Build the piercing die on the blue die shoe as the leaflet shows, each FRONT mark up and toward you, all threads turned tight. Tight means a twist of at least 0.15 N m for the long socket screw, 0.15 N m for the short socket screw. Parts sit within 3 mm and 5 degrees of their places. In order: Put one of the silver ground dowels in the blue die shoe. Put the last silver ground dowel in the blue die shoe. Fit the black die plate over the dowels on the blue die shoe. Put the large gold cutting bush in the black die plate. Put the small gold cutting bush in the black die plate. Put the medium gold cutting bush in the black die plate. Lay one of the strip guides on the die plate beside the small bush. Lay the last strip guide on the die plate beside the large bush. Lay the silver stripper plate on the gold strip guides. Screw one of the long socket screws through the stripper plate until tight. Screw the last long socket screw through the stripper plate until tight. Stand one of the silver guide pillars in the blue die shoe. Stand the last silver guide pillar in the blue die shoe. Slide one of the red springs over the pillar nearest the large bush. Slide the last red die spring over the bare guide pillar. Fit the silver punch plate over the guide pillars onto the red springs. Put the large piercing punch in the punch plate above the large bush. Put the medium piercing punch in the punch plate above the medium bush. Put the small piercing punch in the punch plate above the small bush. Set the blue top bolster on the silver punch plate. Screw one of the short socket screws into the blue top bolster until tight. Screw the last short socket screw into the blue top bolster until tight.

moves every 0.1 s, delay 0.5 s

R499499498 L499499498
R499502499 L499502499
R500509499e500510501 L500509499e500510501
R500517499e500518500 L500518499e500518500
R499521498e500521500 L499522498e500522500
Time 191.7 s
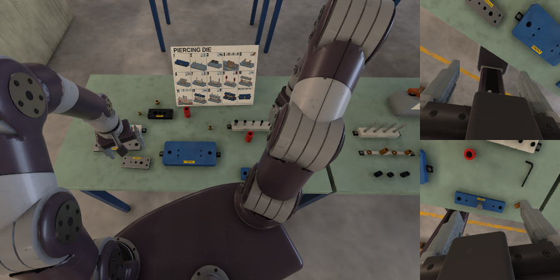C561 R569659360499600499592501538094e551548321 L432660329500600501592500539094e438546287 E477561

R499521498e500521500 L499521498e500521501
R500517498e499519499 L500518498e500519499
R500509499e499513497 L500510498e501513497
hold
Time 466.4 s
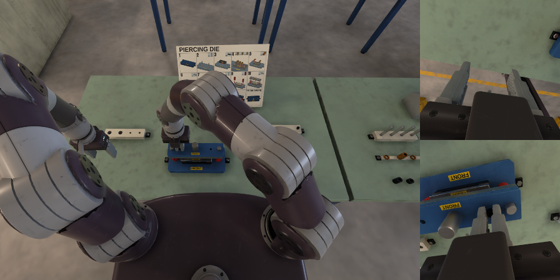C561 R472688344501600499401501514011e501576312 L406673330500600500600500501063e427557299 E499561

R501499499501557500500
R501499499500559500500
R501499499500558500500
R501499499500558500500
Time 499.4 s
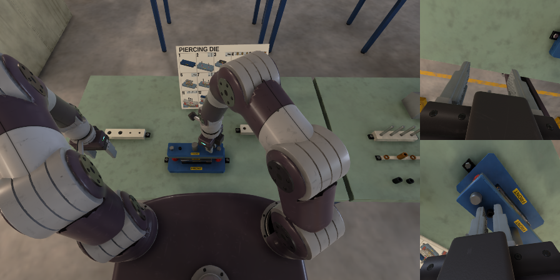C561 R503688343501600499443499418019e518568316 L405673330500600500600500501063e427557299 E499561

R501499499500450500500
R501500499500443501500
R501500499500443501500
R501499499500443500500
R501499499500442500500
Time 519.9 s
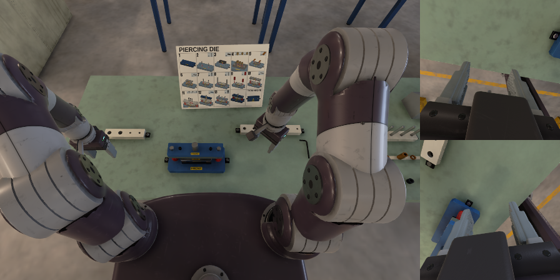C561 R553668337499600500573501431060e551549305 L405673330500600500600500501063e427557299 E499561

R531509495499481499500
R516506497500489498500
R505502498
hold
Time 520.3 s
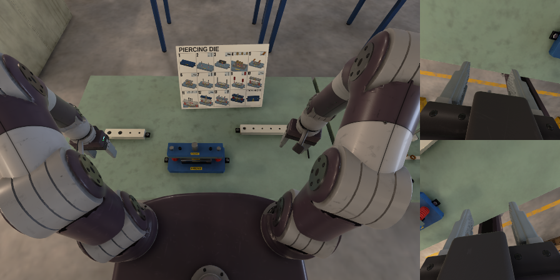C561 R578669334499600501596501471060e565550303 L405673330500600500600500501063e427557299 E499561

hold
hold
hold
hold
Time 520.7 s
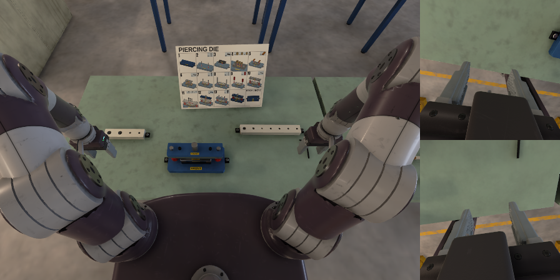C561 R592672332499600500600501501060e573554304 L405672330500600500600500501063e426557299 E499561

hold
hold
hold
hold
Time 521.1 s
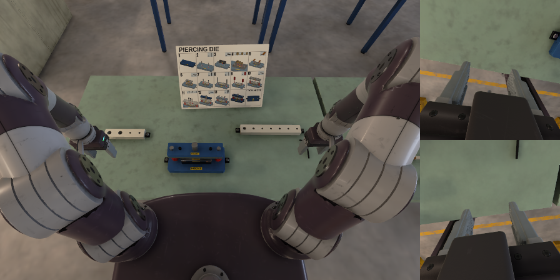C561 R592672332500600500600500502060e574554304 L405673330500600500600500501063e427557299 E499561

hold
hold
hold
hold
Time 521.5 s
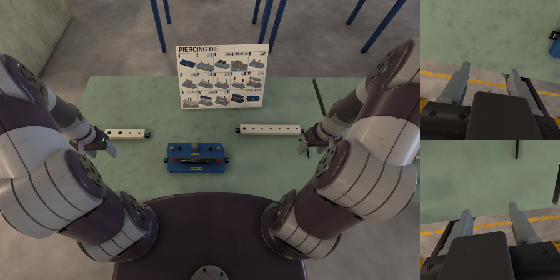C561 R592673332500600500600500502060e574554304 L405673330500600500600500501063e426557299 E499561

hold
hold
hold
hold
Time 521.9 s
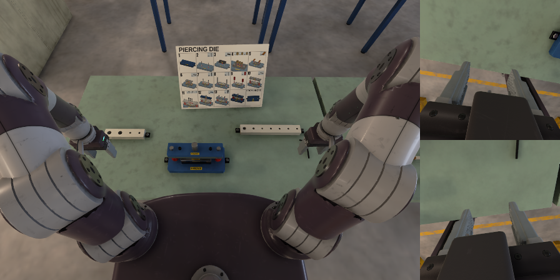C561 R592673332500600500600500502060e574554304 L405673330500600500600500501063e426557299 E499561

done
